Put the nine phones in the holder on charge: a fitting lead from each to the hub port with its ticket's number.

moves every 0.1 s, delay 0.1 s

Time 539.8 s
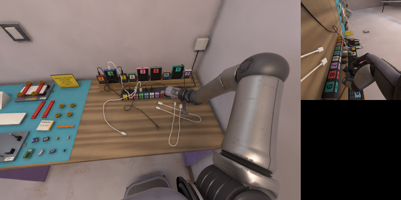C553 R519634365480570569406466507005t516526591i515550592m505538553r492536547e562544305 E485553

R473505512537483475500t501516491i503486491
R479506518527489481500t500511494i502490494m500500499r500501499
R484507522516494488500t500508496i502492496
R490506524
R493504524
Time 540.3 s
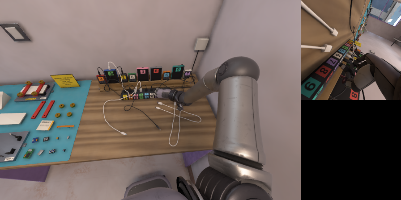C553 R511637374481545587402493483005t516526591i516550592m505538552r492537546e554550309 E485553

R495502521r500500501
R496500517
R498500510
R499499505
hold
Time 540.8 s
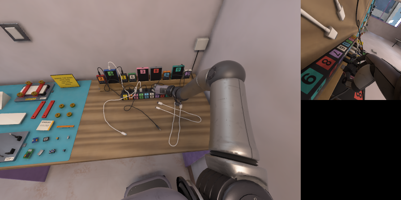C553 R509638381481545587402493483005t516526590i516550592m505538552r492537547e551554311 E485553

hold
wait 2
R499500499503500501500
R499501500506500502500
R499501500507500503500
R499501501506500503500t501507496i500493496
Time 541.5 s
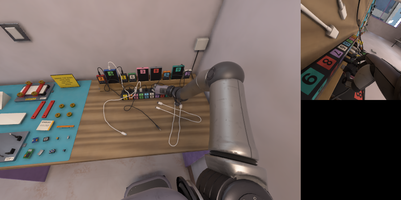C553 R509638382481541589402493482005t516526590i516550592m505538552r492537547e551556311 E485553

R499502500
R499503500
R499503499i501494497
R499504498500500499500
R499504498500500498500
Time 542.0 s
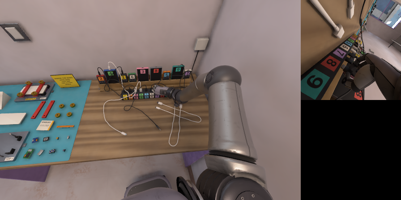C553 R509639382480537591402491482005t516526590i515549592m505538552r492537547e551559312 E485553

R499504499500500497500
Rt500509496i501492496m500500501
Rt501510495i502491495
Rt501512495i502490494
Rt501513494i502488493
